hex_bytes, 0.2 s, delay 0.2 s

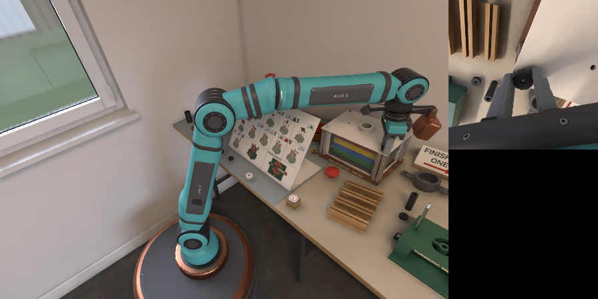R 466 582 666, 0 100 0, 32 -1 95, 25. Base. Camera 754, -9 60 79, 99 15 0

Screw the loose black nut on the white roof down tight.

7FF7FF8017FA808CFBD41800800800
